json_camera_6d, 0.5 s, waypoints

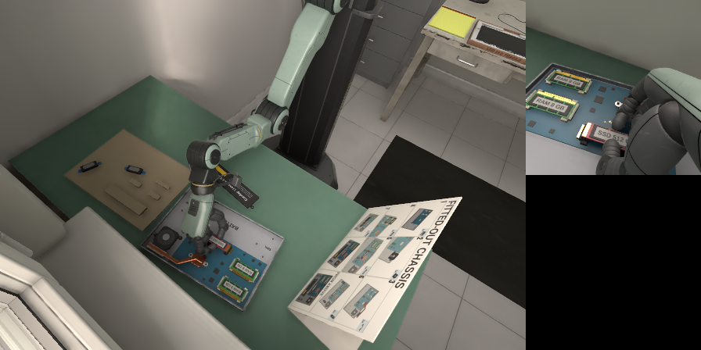R -131 194 850, 31 68 67, -53 71 -47, 7, tips 23 37 129, 24 74 131, 8 53 80, -13 50 71. Base. Camera 836, 7 -56 -82
{"arm": {"position": [-0.131, 0.194, 0.850], "rotation": [0.789, 0.206, -0.579, -0.530, 0.706, -0.471], "gripper": 0.007, "thumb": [0.023, 0.037, 0.129], "index": [0.024, 0.074, 0.131], "middle": [0.008, 0.053, 0.080], "ring": [-0.013, 0.050, 0.071]}, "base": [0.000, 0.000, 0.000]}

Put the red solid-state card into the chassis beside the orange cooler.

{"arm": {"position": [-0.132, 0.198, 0.854], "rotation": [0.785, 0.205, -0.584, -0.537, 0.696, -0.477], "gripper": 0.000, "thumb": [0.023, 0.040, 0.127], "index": [0.024, 0.070, 0.130], "middle": [0.008, 0.053, 0.079], "ring": [-0.014, 0.050, 0.071]}, "base": [0.000, 0.000, 0.000]}
